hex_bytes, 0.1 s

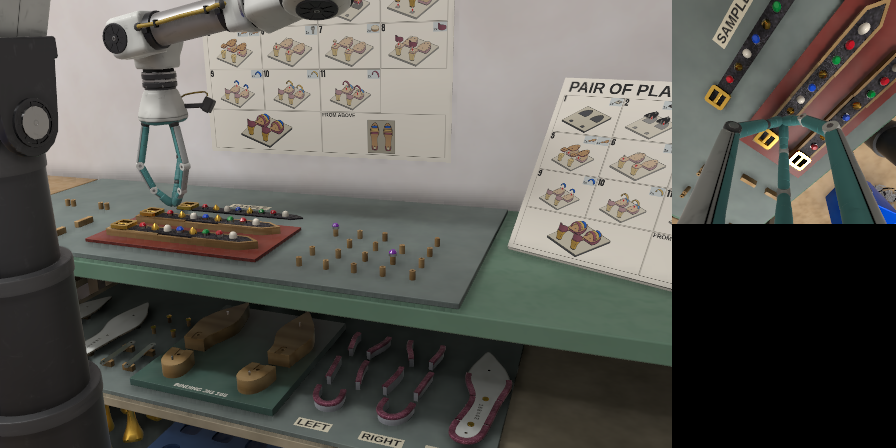R -312 300 1131, 0 100 0, -22 0 -98, 0, tips 0 -7 202, 5 -1 199, -3 1 199. Base. Camera 361, -1 30 95, 100 3 0

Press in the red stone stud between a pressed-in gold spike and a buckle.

7FE808839800800800FFF800800800800800800800800800800800800
